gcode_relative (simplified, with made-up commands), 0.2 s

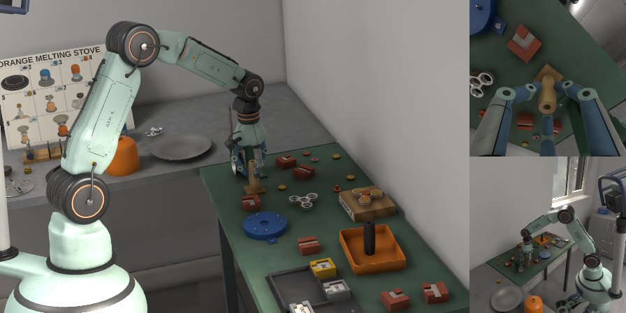R 411 -241 68, 0 0 -100, 68 73 0, 23, tips 0 -20 147, 17 10 147, -17 10 147. Base. Camera -1299 -1098 1050, 79 42 -44, 43 -90 -9

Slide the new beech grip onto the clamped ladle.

G91 G1 X0.0 Y0.0 Z0.0 A0.0 B0.0 C0.0 S6.1
M100 (thumb) 0.0 13.0 -6.8
M100 (index) -15.7 -9.1 -12.0
M100 (middle) 15.7 -8.7 -11.6
